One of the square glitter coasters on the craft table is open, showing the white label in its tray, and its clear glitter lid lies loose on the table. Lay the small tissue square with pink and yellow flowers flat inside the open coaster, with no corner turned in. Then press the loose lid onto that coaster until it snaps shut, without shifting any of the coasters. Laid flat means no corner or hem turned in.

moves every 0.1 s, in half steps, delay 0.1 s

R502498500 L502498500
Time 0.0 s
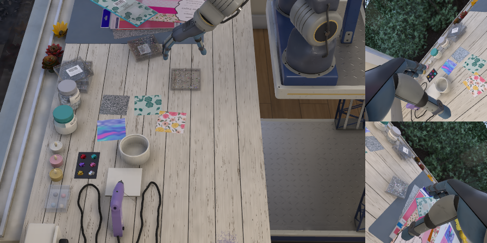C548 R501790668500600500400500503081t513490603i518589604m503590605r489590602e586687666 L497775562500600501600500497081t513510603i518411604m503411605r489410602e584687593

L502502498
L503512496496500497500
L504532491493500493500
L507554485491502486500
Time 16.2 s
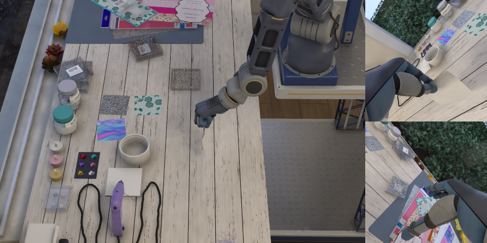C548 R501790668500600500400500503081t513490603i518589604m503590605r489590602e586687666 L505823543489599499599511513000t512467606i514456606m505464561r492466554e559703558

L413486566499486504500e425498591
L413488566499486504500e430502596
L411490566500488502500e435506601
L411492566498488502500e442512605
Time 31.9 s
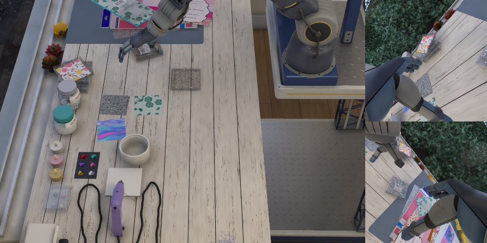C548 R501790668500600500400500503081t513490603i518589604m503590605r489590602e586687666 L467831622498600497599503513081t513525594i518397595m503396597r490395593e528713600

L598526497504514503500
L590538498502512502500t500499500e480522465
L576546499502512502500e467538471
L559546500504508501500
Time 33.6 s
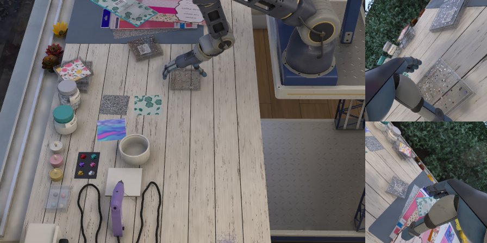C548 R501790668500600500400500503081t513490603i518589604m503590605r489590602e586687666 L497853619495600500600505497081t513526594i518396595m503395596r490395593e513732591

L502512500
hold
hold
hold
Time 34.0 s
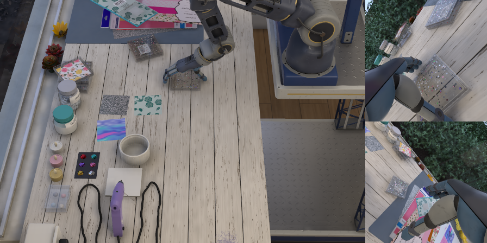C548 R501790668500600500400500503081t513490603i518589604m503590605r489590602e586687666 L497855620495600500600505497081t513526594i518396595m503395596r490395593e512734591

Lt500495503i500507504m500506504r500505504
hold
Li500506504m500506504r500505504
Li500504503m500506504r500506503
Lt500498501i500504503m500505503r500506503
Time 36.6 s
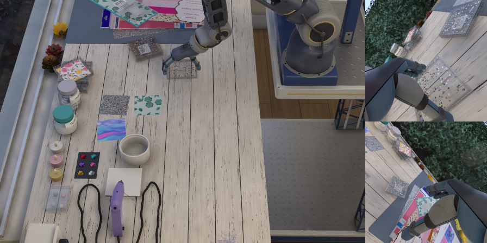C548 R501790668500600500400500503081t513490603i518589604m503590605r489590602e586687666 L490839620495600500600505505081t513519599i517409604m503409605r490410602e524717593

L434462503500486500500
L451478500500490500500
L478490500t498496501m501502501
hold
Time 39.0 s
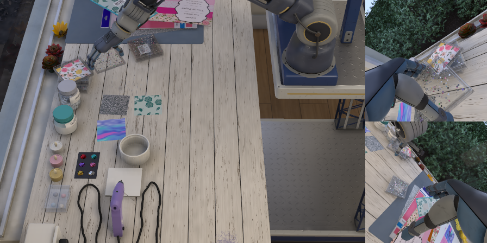C548 R501790668500600500400500503081t513490603i518589604m503590605r489590602e586687666 L426832621490599503588507547081t514519599i517410604m503410605r490410602e512734605

L402494501504486503500
L408500500502490502500t498496502m501502500
L429518498502494502500
L453532499
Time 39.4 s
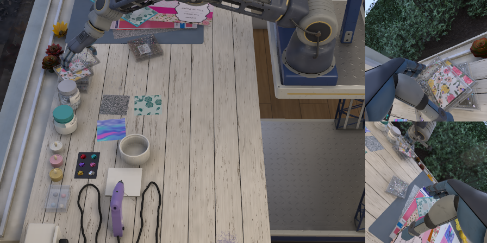C548 R501790668500600500400500503081t513490603i518589604m503590605r489590602e586687667 L407834621489599504584507554081t513519599i517410604m503410605r490410602e504754605

L476534499
L492528500
L500514502
hold
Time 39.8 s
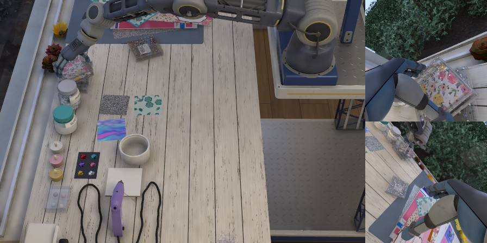C548 R501790668500600500400500503081t513490603i518589604m503590605r489590602e586687666 L404840621489599504584507554081t513519599i517410604m503410605r490410602e503762606

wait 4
L502496500
hold
hold
hold
L502500498
L502506498
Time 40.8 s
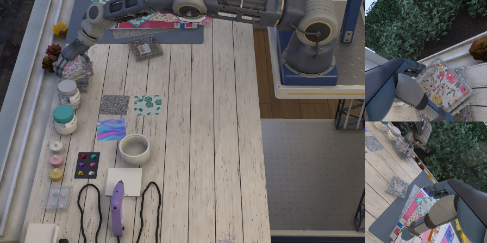C548 R501790668500600500400500503081t513490603i518589604m503590605r489590602e586687666 L404840621488599504584507554081t513519599i517410604m503410605r490410602e503762607

L502508500
L502506500
hold
hold
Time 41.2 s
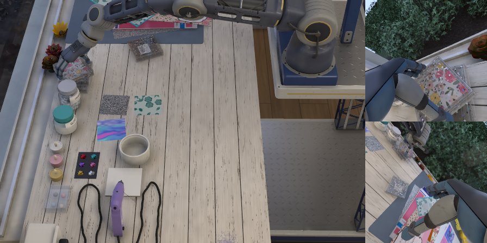C548 R501790668500600500400500503081t513490603i518589604m503590605r489590602e586687666 L404842621489599504584507554081t513519599i517410604m503410605r490410602e502763607

hold
L500498500t499498500i500501500m500501500r500501500
Lt501500500i500499500m500501500r500500501
L502498500t499502499i500498499m500498499r500498499
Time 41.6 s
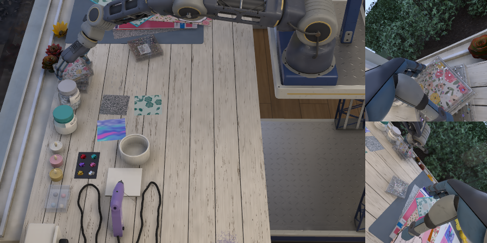C548 R501790668500600500400500503081t513490603i518589604m503590605r489590602e586687666 L404842621489599504584507554081t513520598i517409604m503410605r490410602e502764607

Lt499504498i500493497m500495498r500496498
Lt500507495i500486491m500488492r500490494
Lt499508492i500486490r500487492
Lt498502497i500491493m500491494
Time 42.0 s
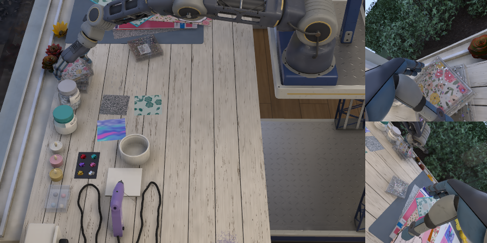C548 R501790668500600500400500503081t513490603i518589604m503590605r489590602e586687666 L404842621489599504584507554081t513527594i517398598m503400599r489401597e502764607

Lt500499500i500495495
Li500500499
hold
Lt501499501
hold
L502496500
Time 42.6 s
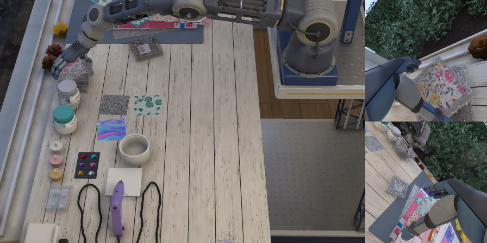C548 R501790668500600500400500503081t513490603i518589604m503590605r489590602e586687666 L404842621489599504584507554081t513525595i517396595m503396596r489395593e502764607

L502490500
L502482500
L502472498
L506464501495502503500
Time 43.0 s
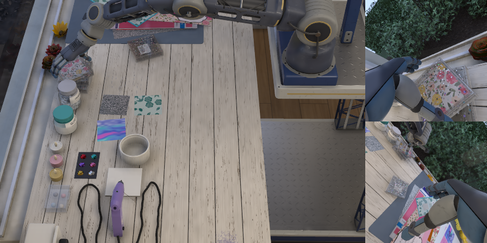C548 R501790668500600500400500503081t513490603i518589604m503590605r489590602e586687666 L404839621488599504584508554081t513525595i517396595m503396596r489395593e503761606

L513458505488508510500
L515464507487508512500
L510480502493504507500
hold
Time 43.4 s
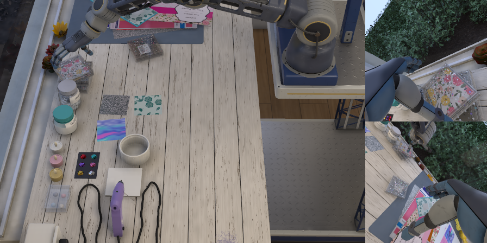C548 R501790668500600500400500503081t513490603i518589604m503590605r489590602e586687666 L405832622482598498585516549081t513525595i517396595m503396596r489395593e505753608

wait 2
Lt504498502i501499500
Lt527480506i502495497m500496500r500499499
Lt549454500i503491494m500489498r499494497
Lt551429484i504487489m500483494r497489494
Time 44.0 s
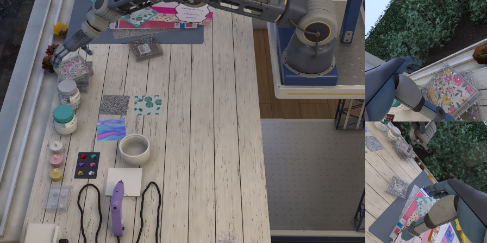C548 R501790668500600500400500503081t513490603i518589604m503590605r489590602e586687666 L405832622482598497585517549081t528517599i519393593m503393596r489395593e505753608

Lt525417468i503489490m501480490r497488493
Lt492427464i502492493r497489492
Lt480454476i501496496
Lt485482491i499502502m500501500
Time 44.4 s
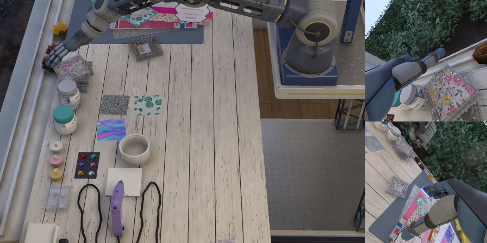C548 R501790668500600500400500503081t513490603i518589604m503590605r489590602e586687666 L405832622482598497585517549038t564426567i522380582m504371586r486380584e505753608

Lt492502504i494520517m499520514r500507506
Lt491517512i491545524m499561517r502542519
Lt482529512i494566518m501585489r505577502
Lt473536503i498558506m502570464r506577470
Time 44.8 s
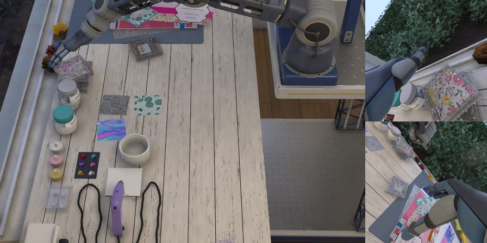C548 R501790668500600500400500503081t513490603i518589604m503590605r489590602e586687666 L405832622482598497585517549002t548426572i515411604m503411605r487403598e505753608

Lt474531495m503534460r504547459
Lt483519494
Lt492509497i501507498m500501493
Lt497503498i501506498r500501494
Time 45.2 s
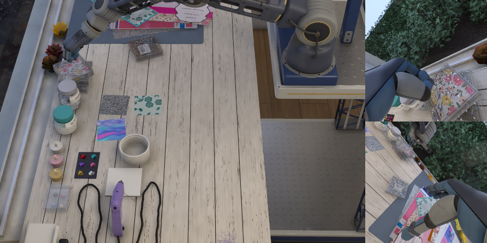C548 R501790668500600500400500503081t513490603i518589604m503590605r489590602e586687666 L405832622482598497585517549000t521459570i514457605m505463564r492466561e505753608

L502506500495504505500t499502498i500504499m500500499r500500495
L504520503485510513500t499502499i500501500
L505528503482512517500i500501500
L504528503485510515500t499501500i500499500
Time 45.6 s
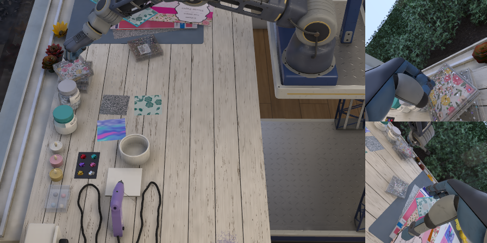C548 R501790668500600500400500503081t513490603i518589604m503590605r489590602e586687666 L405835622476597492586525544000t520462568i515460604m505463563r492466555e505753613

L502522500490506510500
L502514500t498500499
L504510499i499500500
L504514499i499497501
